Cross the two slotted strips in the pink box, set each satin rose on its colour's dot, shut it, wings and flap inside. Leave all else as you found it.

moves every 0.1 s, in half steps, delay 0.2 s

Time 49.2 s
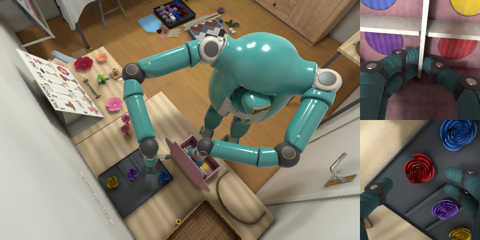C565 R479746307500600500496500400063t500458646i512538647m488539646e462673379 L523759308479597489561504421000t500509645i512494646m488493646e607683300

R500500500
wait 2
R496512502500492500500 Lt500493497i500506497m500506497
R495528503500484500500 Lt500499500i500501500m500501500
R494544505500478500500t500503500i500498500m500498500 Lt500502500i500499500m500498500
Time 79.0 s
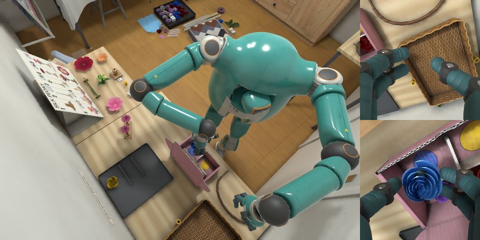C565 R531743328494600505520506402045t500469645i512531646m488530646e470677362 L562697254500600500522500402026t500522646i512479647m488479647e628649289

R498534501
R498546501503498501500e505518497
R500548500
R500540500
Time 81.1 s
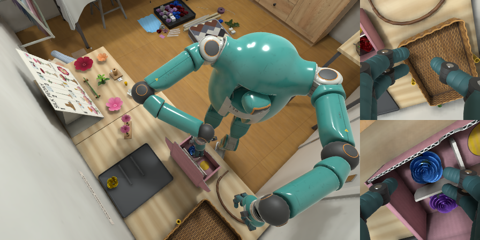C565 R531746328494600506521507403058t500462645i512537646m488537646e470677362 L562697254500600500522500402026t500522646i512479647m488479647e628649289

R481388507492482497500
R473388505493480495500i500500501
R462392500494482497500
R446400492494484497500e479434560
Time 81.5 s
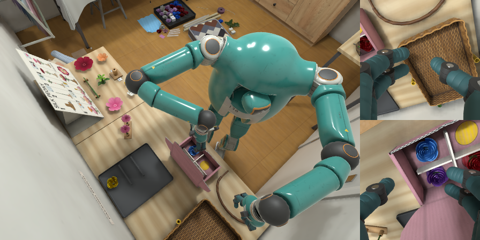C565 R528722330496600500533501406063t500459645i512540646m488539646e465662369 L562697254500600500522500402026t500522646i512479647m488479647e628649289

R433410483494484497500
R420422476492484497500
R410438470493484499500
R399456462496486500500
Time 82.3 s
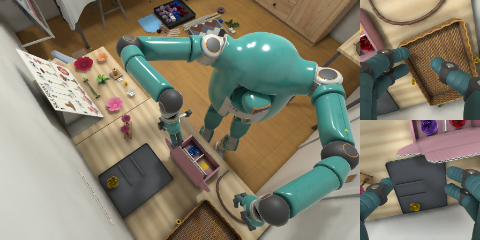C565 R493692319499600491553492415063t500459645i512540647m488539646e460649389 L562697254500600500522500402026t500522646i512479647m488479647e628649289

R398534451498494510500
R400544450497496508500
R405552452497496508500
R410564452498496510500e507524470
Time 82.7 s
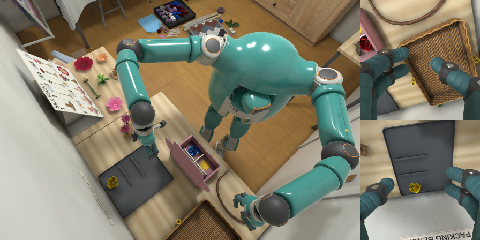C565 R470697308494599489557494418063t500459645i512540647m488539646e460654386 L562697254500600500522500402026t500522646i512479647m488479647e628649289

R417570453498496510500
R422576454497496508500
R428586456497496508500
R436594459497496508500
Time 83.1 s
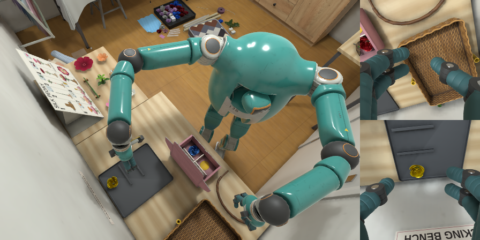C565 R450711298490599489559497419063t500459645i512540647m488539646e462660378 L562697254500600500522500402026t500522646i512479647m488479647e628649289

R444598461497496508500
R454598467497496508500
R463594472497496508500
R476574479
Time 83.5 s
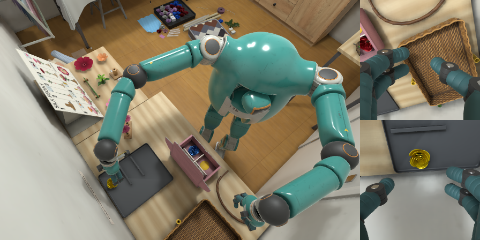C565 R436731290486598487561499421063t500459645i512540647m488539646e467671367 L562697254500600500522500402026t500522646i512479647m488479647e628649289

R488548486497498504500
R495524491
hold
hold
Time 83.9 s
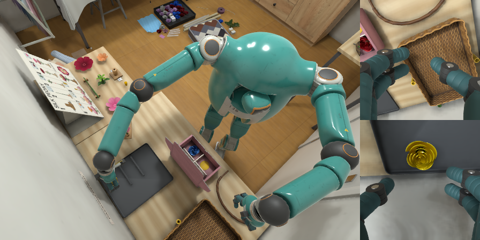C565 R431744286483598486563500422063t500459645i512540647m488539646e471677361 L562697254500600500522500402026t500522646i512479647m488479647e628649289

R502500499
R500504500
R501512502
R503524501
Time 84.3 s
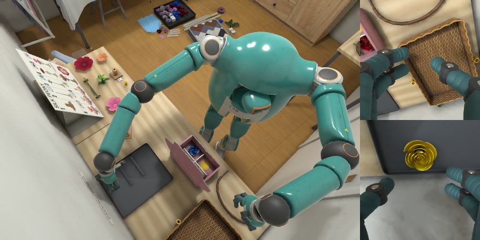C565 R431745286483597486563500422063t500459645i512540647m488539646e471678361 L562697254500600500522500402026t500522646i512479647m488479647e628649289

R505540502
R505552504t500501500m500500501
R504550503t500503500i500498500m500498501
R500540500t500501500i500499500m500500501
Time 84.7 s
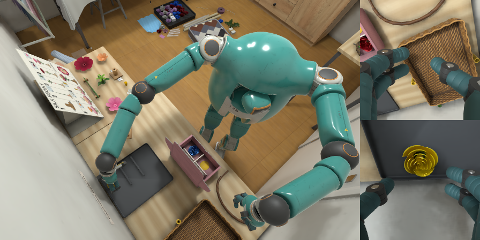C565 R431752286483597486563500422063t500459645i512540647m488539646e473682361 L562697254500600500522500402026t500522646i512479647m488479647e628649289

R500528500m500499500
R500516500
R500506500
hold
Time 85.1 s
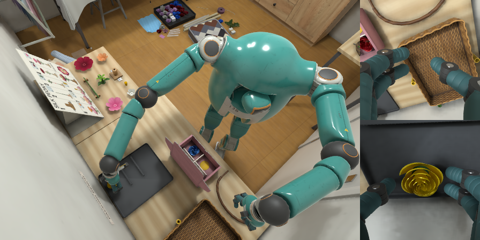C565 R431759286483597486563500422061t500460645i512539647m488538647e475685359 L562697254500600500522500402026t500522646i512479647m488479647e628649289

hold
Rt500504500i500496500m500496500
Rt500511500i500489500m500489500
Rt500503500i500497500m500498500
Rt500503500i500497500m500498500
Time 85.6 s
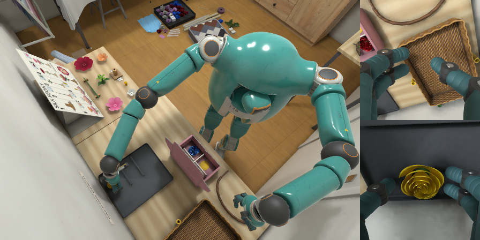C565 R431760286483597485563499422058t500462645i512538647m488537647e475685359 L562697254500600500522500402026t500522646i512479647m488479647e628649289

Rt500503499i500497499m500497499
hold
hold
R500496500
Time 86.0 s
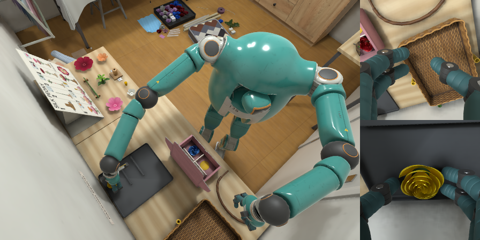C565 R431760286483597485563499422049t500467645i512533646m488533647e475685359 L562697254500600500522500402026t500522646i512479647m488479647e628649289

R502488499i500498500e492486502
R503476501e485480510
R504468503t500502500
R505472504
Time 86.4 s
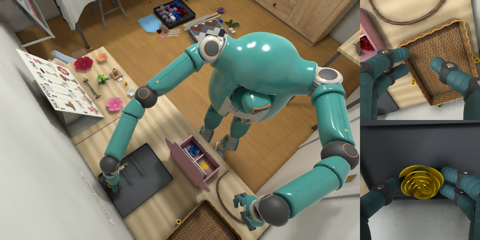C565 R432758286483597486563500422048t500467645i512532646m488532646e473683361 L562697254500600500522500402026t500522646i512479647m488479647e628649289

R505478504
R504488503
hold
hold
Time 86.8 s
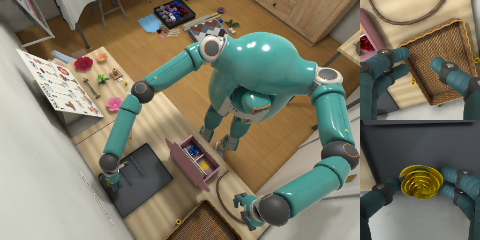C565 R433752287483597485563500422047t500467645i512532646m488532646e470680363 L562697254500600500522500402026t500522646i512479647m488479647e628649289

hold
R507484501
R514464502
R525436505
R538414508t500502500
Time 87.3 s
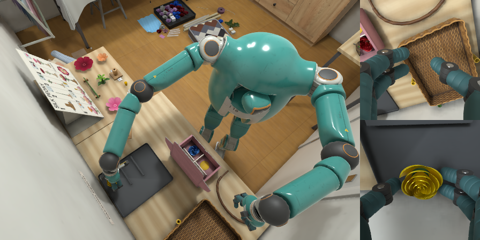C565 R434750287483597486563500422047t500467645i512532646m488531646e469678365 L562697254500600500522500402026t500522646i512479647m488479647e628649289

R548402509499502503500
R557402511
R565404513t500502500i500498500e486446525
R571408515500500500500
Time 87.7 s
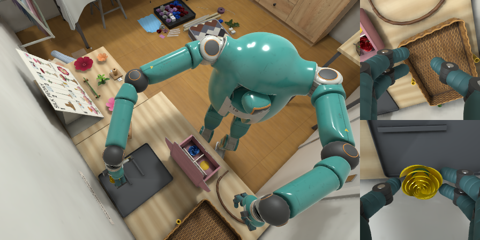C565 R443731289481597485562500422047t500468645i512532646m488531646e464668372 L562697254500600500522500402026t500522646i512479647m488479647e628649289

R576414517
R583416518500500500500t500503499m500497500
R587424520498502501500
R594430521
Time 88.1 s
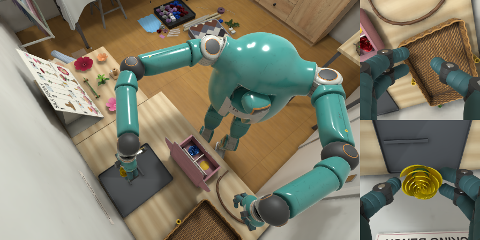C565 R459711293480597484562500422046t500468645i512531646m488531646e462658376 L562697254500600500522500402026t500522646i512479647m488479647e628649289

R597438522
R601446522500500500500
R607456524499502503500e516474474
R609466525e520476465
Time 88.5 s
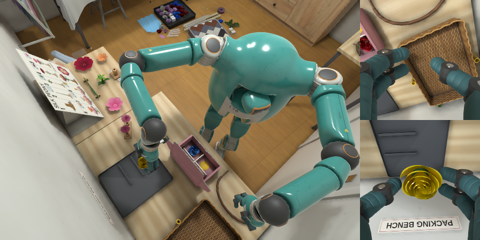C565 R480696298479596483561500421045t500468645i512531646m488531647e464653375 L562697254500600500522500402026t500522646i512479647m488479647e628649289

R614480524503500501500e524484456
R614496524504500500500e531476450
R610512522506500499500e537476445
R608530521508500498500e542478442
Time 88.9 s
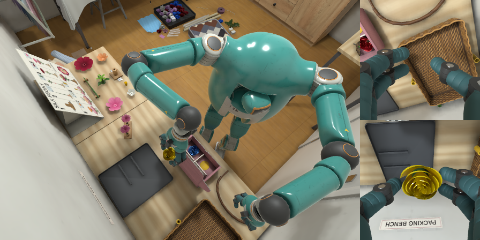C565 R504690304477596483561501421045t500469645i512531646m488531647e469647365 L562697254500600500522500402026t500522646i512479647m488479647e628649289

R599550521509500500500e544494441
R591564519509500500500e544516441
R577584514508500498500
R564598510508500498500
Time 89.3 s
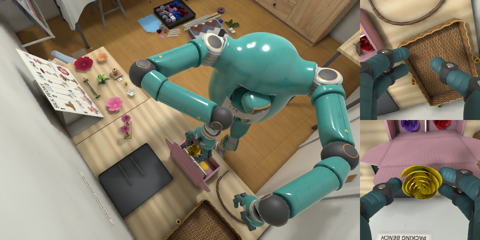C565 R527698308476596488561506421045t500469645i512531646m488531647e479646352 L562697254500600500522500402026t500522646i512479647m488479647e628648289

R548606507506500499500
R536608504504500500500
R526606502504500498500
R518598500504500498500
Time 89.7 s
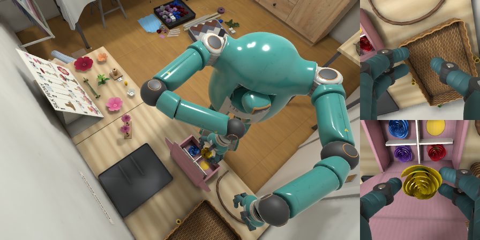C565 R540720310476597494561510421045t500469645i512531646m488531647e487660343 L562697254500600500522500402026t500522646i512479647m488479647e628649289

R511576499504500498500
R506550499
R502524499
hold
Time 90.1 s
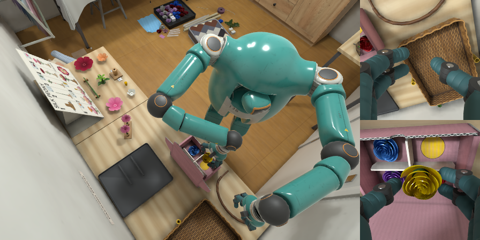C565 R544739310477597497560512421045t500469645i512531646m488530647e490671341 L562697254500600500522500402026t500522646i512479647m488479647e628649289

hold
hold
hold
R500508500501500502500e504498495
R500520500501502502500e506504495
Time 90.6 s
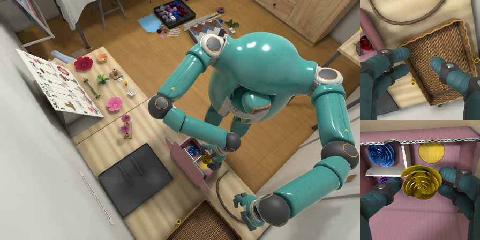C565 R544741310477597497561512421045t500469645i512531646m488530647e490671341 L562697254500600500522500402026t500522646i512479647m488479647e628649289

R502534499501504502500
R500546500
R500546500498502501500
R500540500
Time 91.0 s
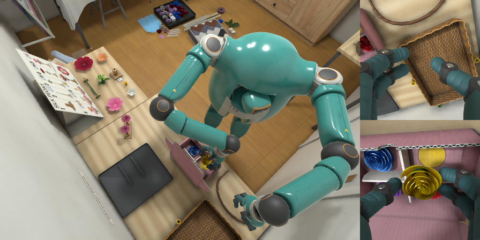C565 R544748310476597498559513420045t500469645i512531646m488530647e491675340 L562697254500600500522500402026t500522646i512479647m488479647e628649289

R500526500
R499516503t500501500
R500508500m500499500
Rt500499500i500501500m500501500
